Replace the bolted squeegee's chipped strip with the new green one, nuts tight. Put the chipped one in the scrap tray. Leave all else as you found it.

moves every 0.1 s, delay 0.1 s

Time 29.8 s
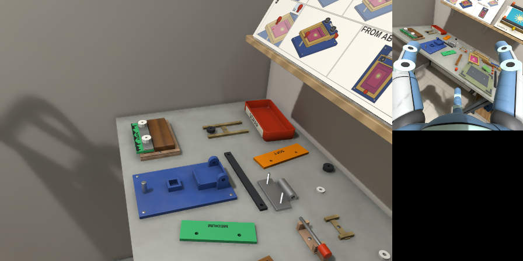C532 R434566285575514565563518424142t500418647i571541647m429541647e369504312

hold
B504501503
B514503509
B528507518
B540510526
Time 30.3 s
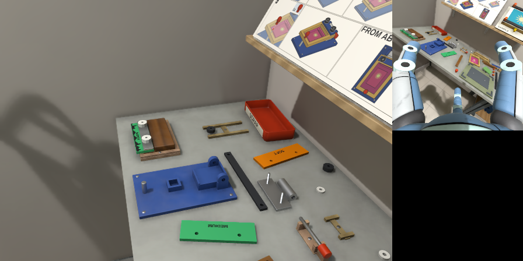C532 R437566288573514566564518425142t500418647i571541647m429541647e371504314

B550513533
B555514536
B558515538
B556515537
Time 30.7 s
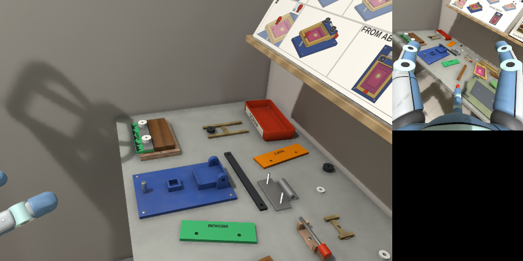C532 R462566313565514574572518433142t500418647i571541647m429541647e395504332

B551514534
B543511529
B531508521
B518504512
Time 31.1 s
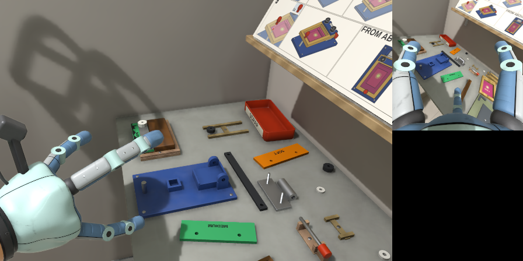C532 R479566334558515580578518440142t500418647i571541647m429541647e410504346

hold
hold
hold
hold
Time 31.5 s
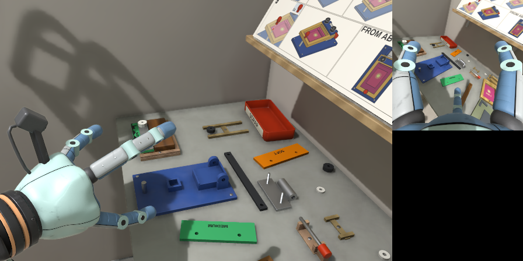C532 R479566335558514580578518440142t500418647i571541647m429541647e411504347

hold
hold
hold
R498502510500497508500t500509500i492495500m508495500
R497504521500493518500t500512500i490494500m510494500
